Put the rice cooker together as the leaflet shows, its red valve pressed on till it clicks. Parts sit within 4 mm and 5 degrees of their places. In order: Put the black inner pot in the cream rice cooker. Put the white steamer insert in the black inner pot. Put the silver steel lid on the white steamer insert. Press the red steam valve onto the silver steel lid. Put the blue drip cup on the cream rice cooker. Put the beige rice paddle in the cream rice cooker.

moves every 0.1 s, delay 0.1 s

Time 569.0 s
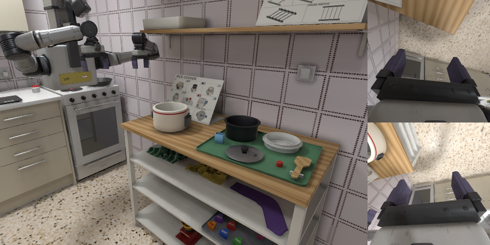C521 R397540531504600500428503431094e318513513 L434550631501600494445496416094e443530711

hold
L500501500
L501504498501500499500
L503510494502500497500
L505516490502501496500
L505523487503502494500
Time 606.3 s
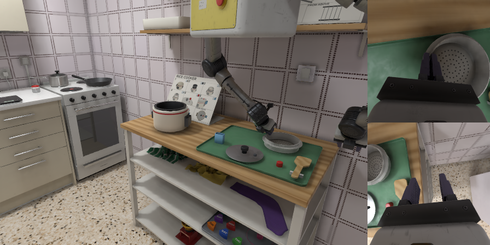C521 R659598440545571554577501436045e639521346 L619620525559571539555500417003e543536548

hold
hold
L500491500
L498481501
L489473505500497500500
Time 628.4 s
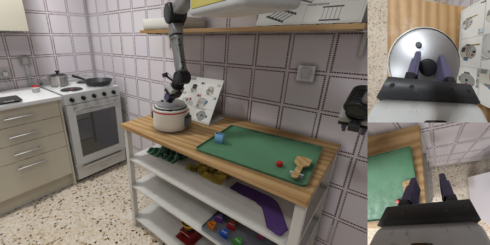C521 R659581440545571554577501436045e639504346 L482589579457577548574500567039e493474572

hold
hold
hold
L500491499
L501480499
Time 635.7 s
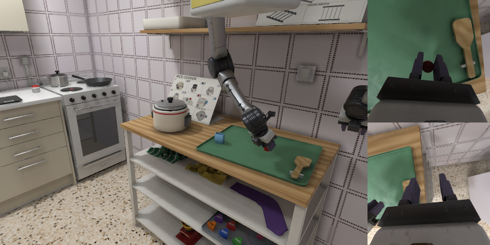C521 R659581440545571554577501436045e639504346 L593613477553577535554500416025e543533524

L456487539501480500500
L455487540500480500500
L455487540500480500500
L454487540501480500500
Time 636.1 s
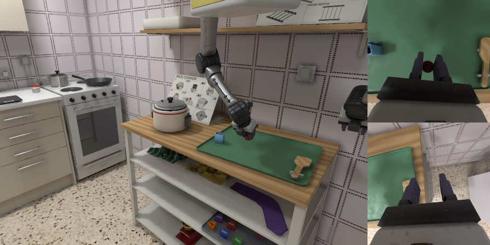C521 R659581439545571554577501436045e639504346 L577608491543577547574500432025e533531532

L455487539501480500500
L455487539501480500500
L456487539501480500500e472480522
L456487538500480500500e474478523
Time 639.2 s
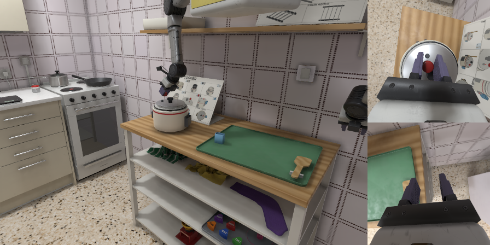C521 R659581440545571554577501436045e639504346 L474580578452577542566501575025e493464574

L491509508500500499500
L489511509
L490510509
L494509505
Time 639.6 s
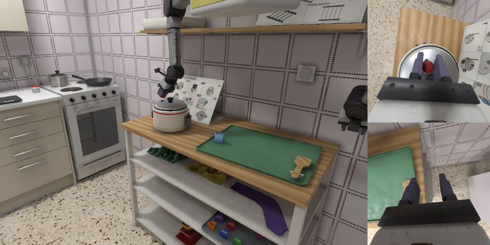C521 R659581440545571554577501436045e639504346 L470584582452577542566500575025e492467573

L497507502
L500507500
L500508500
L500510500
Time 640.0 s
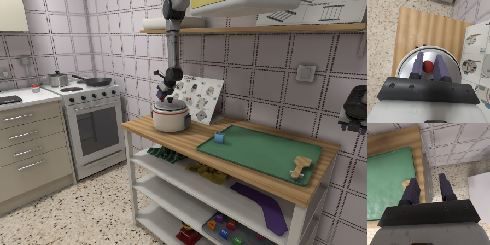C521 R659581440545571554577501436045e639504346 L469587582452577542566500575025e491470572

L500511500
L501511500
L501509500
L501509499
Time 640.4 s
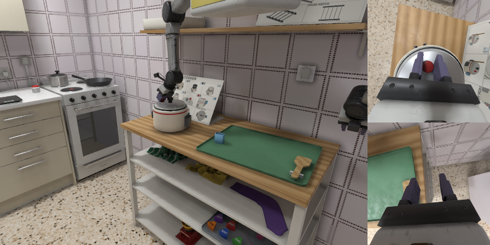C521 R659581440545571554577501436045e639504346 L469590582452577542566500575025e491473571

L501508499
L501504499
L501499499
L501497499
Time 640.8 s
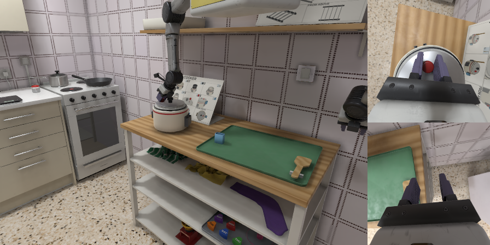C521 R658581440545571555577501436045e639504346 L469590582452577543566500575025e491474571

L500495500
hold
hold
hold
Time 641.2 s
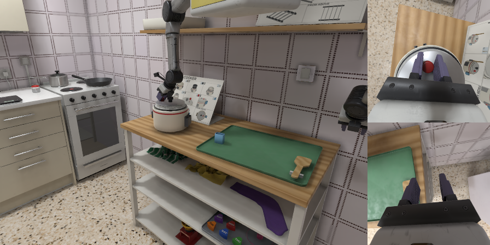C521 R659581439545571554577501436045e639504345 L469589582452577542566500575025e491472572

hold
hold
L500501500
L500503500
L501503500
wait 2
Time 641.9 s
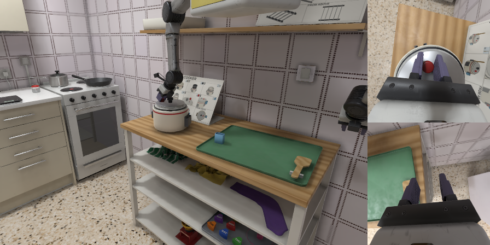C521 R659581439545571554577501436045e639504346 L469590582452577542566500575025e491473571

L500500500
hold
hold
L500500500500500500510
L500500500500500500509
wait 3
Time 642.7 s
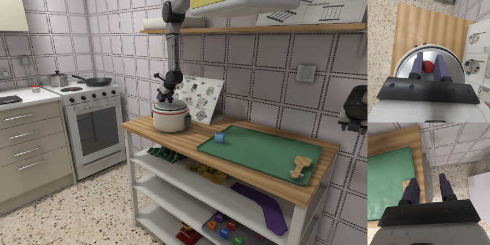C521 R659581440545571554577501436045e639504346 L469590582452577542567500575031e491473571

hold
hold
hold
L500490500
L500480499
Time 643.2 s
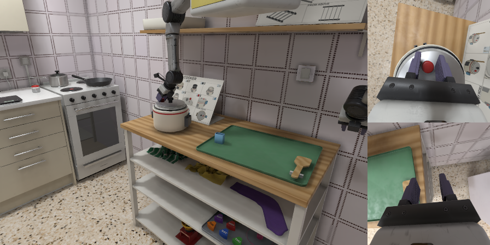C521 R659581440545571554577501436045e639504346 L469590582452577542566500575034e491473571

L504467497
L511463491500499499500
L525473481499498498500
L536490471498498498496
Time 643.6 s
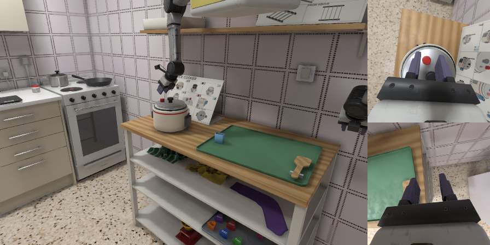C521 R659581440545571555577501436045e639504346 L472576579453577542566499575034e493462575

L543503463498497498500
L544509463498497498494
L544513464499497498500
L543516464499498498497
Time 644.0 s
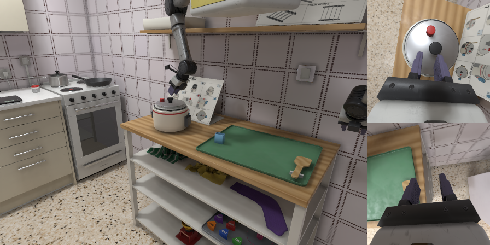C521 R659581440545571554577501436045e639504346 L492578563454580538563499578028e494467574

L543519465498498498500e507539491
L542522466498498498500
L541524468499498498500
L539525466499497498496
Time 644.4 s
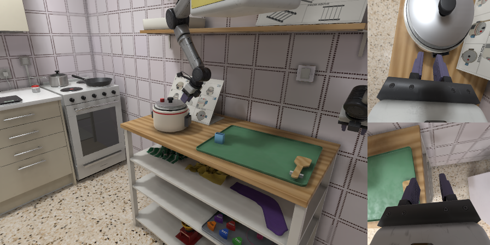C521 R659581440545571554577501436045e639504346 L507586550455582535561499580025e496479571

L540525467498497498500
L541524467498498498500
L541523467499498498500
L540522466499498498496
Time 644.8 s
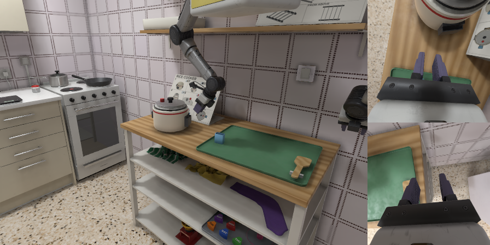C521 R659581440545571554577501436045e639504346 L524596536455584532558500582021e501498563

L541521466498498498500
L541519466498497498500
L537517470499497498500
L531514475499498498500
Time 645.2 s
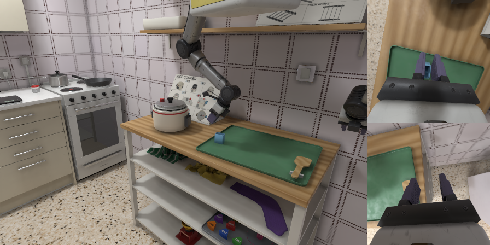C521 R659581439545571554577501436045e639504346 L543605521457586528554500584017e513517550

L523510481
L516506487499499499497
L508503493500500499497
hold
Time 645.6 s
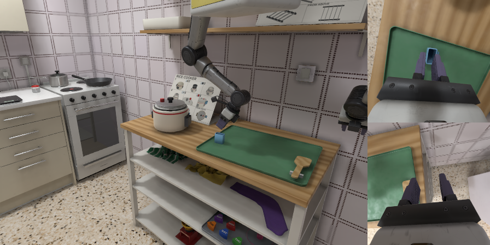C521 R659581440545571554577501436045e639504346 L550608515458587527553500585014e517522545

L500500500500500500500
hold
hold
hold
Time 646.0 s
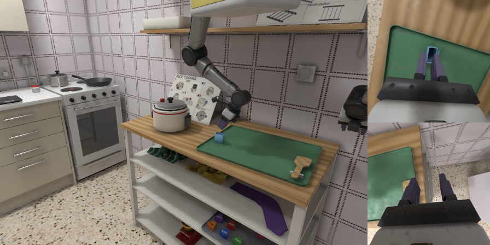C521 R659581440545571554577501436045e639504346 L550608515458587527553500585014e517522545

L496507503
L493514505
L493521504
L497523502
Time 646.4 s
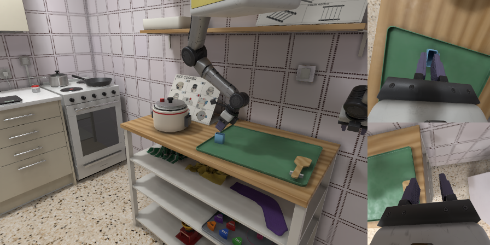C521 R659581440545571554577501436045e639504346 L548612516457586527553500585014e517523544

L499520500
L500514500
hold
L500502500
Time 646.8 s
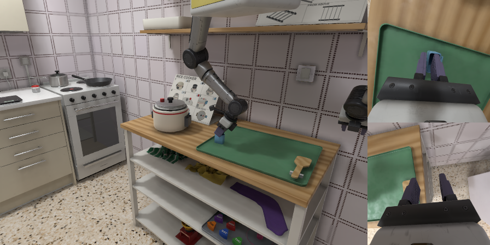C521 R659581440545571554577501436045e639504346 L548620516457586527553500585014e518525541

hold
L500500500500500499486
hold
hold
hold
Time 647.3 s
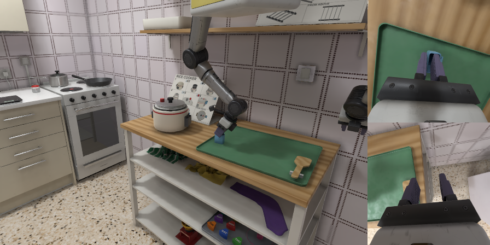C521 R659581440545571554577501436045e639504346 L548620516458587527553499585003e518525541

hold
hold
hold
hold
L500491500
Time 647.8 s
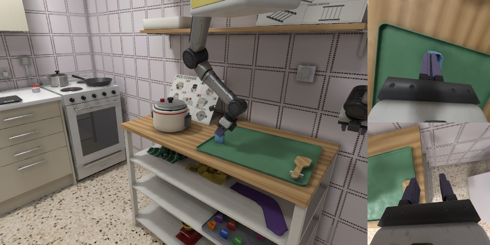C521 R659581440545571554577501436045e639504346 L548620516458587527553499585002e518525541

L499480500500501500500
L494467502500502501500
L486460503500504501500e486479524
L472462505500508500500
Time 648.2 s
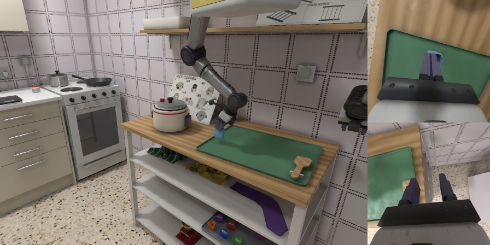C521 R659581439545571554577501436045e639504346 L545608517459587528556500583002e514520547

L459468508500511500500
L450474510500513501500
L448478511500514501500
L449479513500515500500
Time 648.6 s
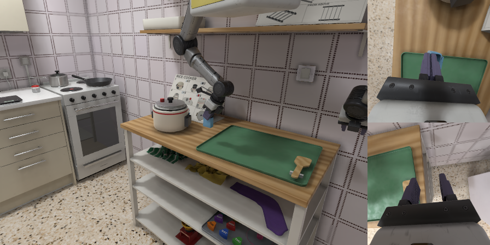C521 R659581440545571555577501436045e639504346 L529597520464587534568500574002e506510555

L449478515500516500500
L450478518501515500500
L451479519500515500500
L452478521500516500500
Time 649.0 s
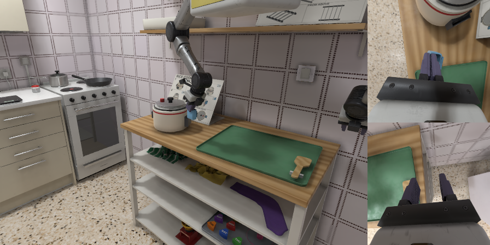C521 R659581440545571554577501436045e639504346 L508588526472587541582499557002e496496562

L454478523500516501500
L455478526500515501500
L457479528500515500500
L458480532500516500500
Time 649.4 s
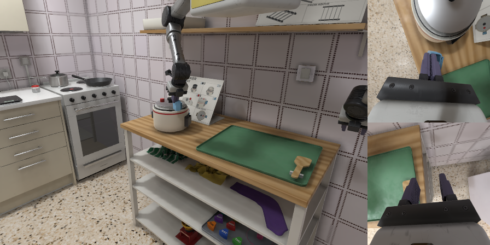C521 R659581440545571554577501436045e639504346 L487578538483587547594500534002e490475570

L459483535500517500500
L460488538500517500500
L461493540500516500500
L464498543500516500500
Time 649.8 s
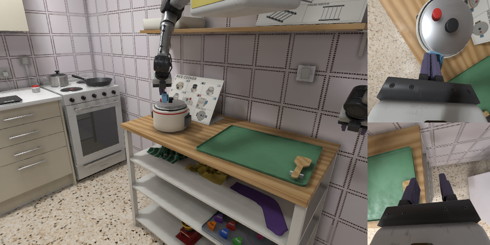C521 R659581440545571554577501436045e639504346 L470572554495587549599500510002e489464573

L466501544500516500500
L468505545501516500500
L470510546501516500500
L473516545500515501500
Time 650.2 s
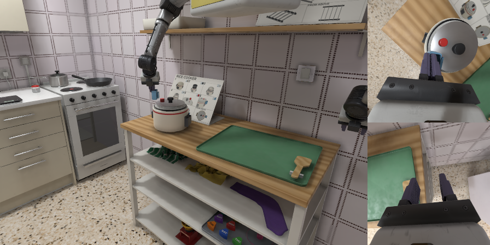C521 R659581440545571554577501436045e639504346 L457575573507587549599499486002e488464572

L476521543500513501500
L482531533500510500500
L488538521500507500500e493541482
L495535510
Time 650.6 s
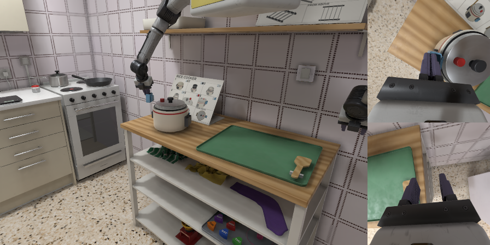C521 R659581440545571554577501436045e639504346 L448586588515587547596500471002e484477566

L499526504501501500500
L500515501
L500509500
hold
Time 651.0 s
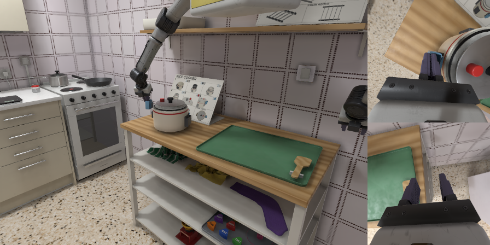C521 R659581439545571554577501436045e639504346 L448594589515587547595500469002e483484563

hold
hold
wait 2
L502501500497500501500
L504502501494500502500
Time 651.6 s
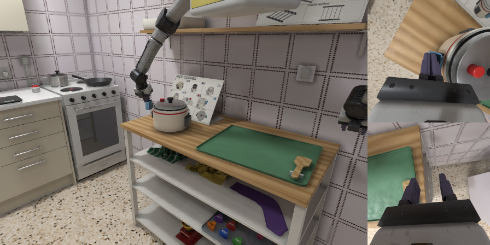C521 R659581440545571554577501436045e639504346 L448594589515587547595500470002e484484562

L505502502493500502500
L505502501492500502500
L505503500492500502500
L504503500494500502500
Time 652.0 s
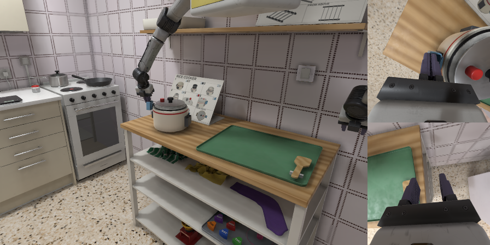C521 R659581440545571554577501436045e639504346 L450595589512592538595500470002e486483565

L502504500496501501500
L501505500
L501507500500500500500
L501508500
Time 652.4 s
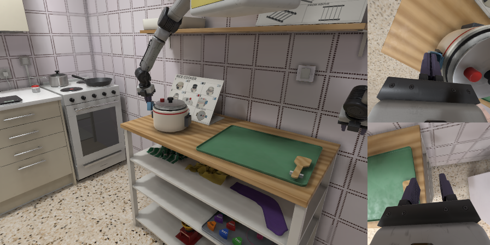C521 R659581440545571554577501436045e639504346 L450596589511594533595499469002e486483565

L503508501502499500500
L502503501504500499500
L500501499508500497500
L499503496511500496500
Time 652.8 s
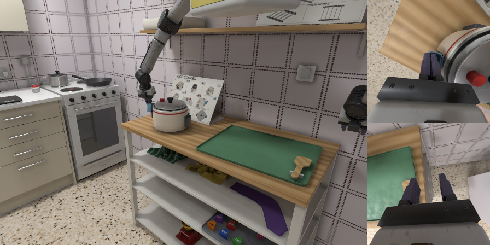C521 R659581440545571554577501436045e639504346 L451599590512592537595500469002e485486563

L499504496509500497500
L500504497505500498500
L500502498502500499500
hold
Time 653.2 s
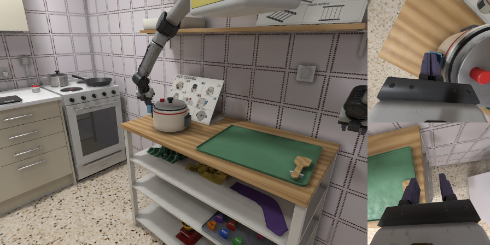C521 R659581440545571554577501436045e639504346 L450600588515587546595500469002e484489560

hold
hold
hold
L500506500
L501511500
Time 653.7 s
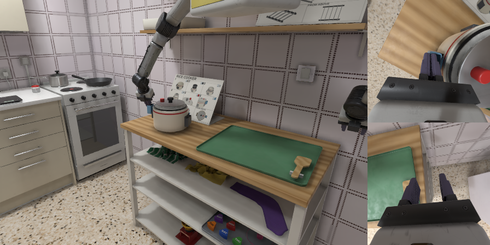C521 R659581440545571554577501436045e639504346 L450600588515587547595500469002e484489560

L500515499
L500515500
L500512500
L500508500
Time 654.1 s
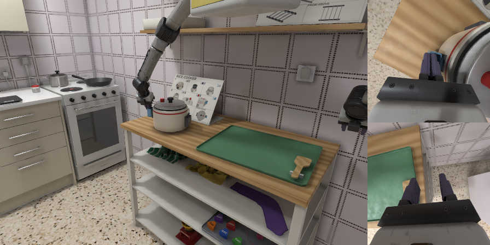C521 R659581439545571554577501436045e639504346 L450606588515587547595500469002e483495556

hold
hold
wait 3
L501501500500500500513
hold
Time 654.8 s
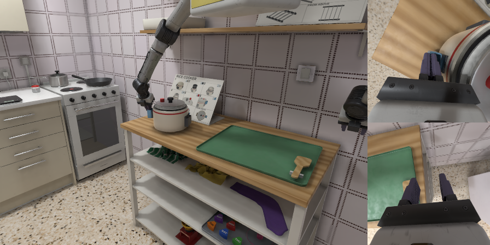C521 R659581440545571554577501436045e639504346 L450607588515587547595500469002e483497554

hold
hold
hold
hold
L500495500
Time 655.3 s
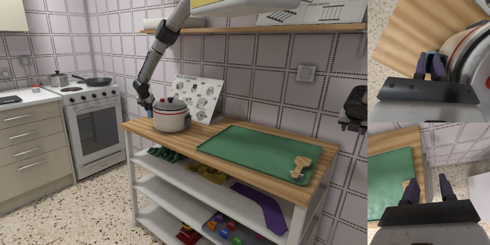C521 R659581440545571554577501436045e639504346 L450608588515587547595500469015e483497554

L500487500
L499476501
L499467500
L499467500500500500524
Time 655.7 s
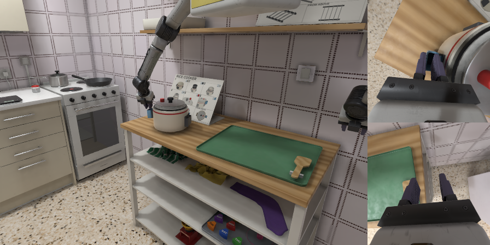C521 R659581440545571554577501436045e639504346 L450603588515587547595500469015e483491558

L500474500
L501484500500500500530
L500491500
L500495500
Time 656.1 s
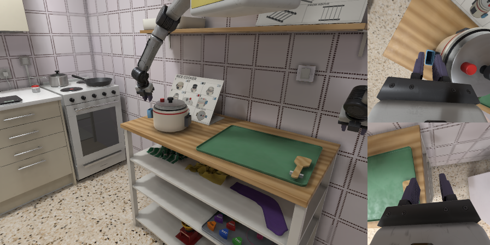C521 R659581440545571554577501436045e639504346 L450591588515587547595500470026e484480565

hold
hold
hold
B498503503
B495510512
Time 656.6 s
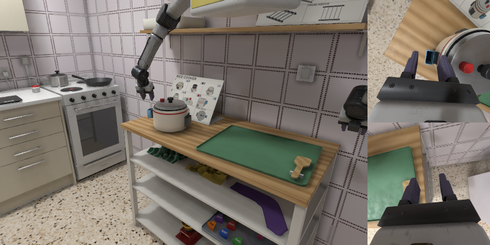C521 R659581440545571554577501436045e639504346 L450590588515587547595500469045e483479565

B490521525
B485532538
B481543549
B479551558
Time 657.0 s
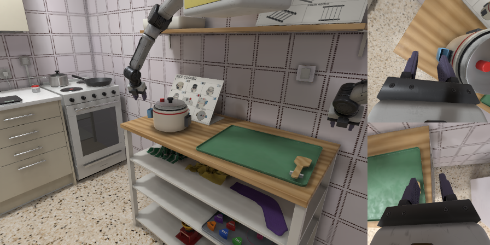C521 R652581452541571557581500441045e638504358 L435591587512587548597500476045e469479567

B478558564
B480563569
B483565570
B487564568
